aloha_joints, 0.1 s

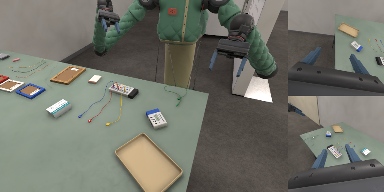R joints 23 43 1 139 -118 77 -11, 641 -264 1073, 74 53 -41, 67 -66 34, 59. L joints 36 41 -17 123 -140 85 24, 793 289 1004, 78 -19 -60, -24 -97 0, 93. Torso joints 576. Camera 1445 188 1352, -73 -27 -62, -32 95 -3
[0.628, 0.711, -0.305, 2.153, -2.448, 1.479, 0.428, 0.85, 0.410, 0.748, 0.022, 2.435, -2.068, 1.336, -0.185, 0.54, 0.576]

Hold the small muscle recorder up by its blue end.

[0.680, 0.608, -0.417, 2.145, -2.672, 1.581, 0.571, 0.82, 0.428, 0.714, -0.006, 2.446, -2.205, 1.383, -0.034, 0.42, 0.577]
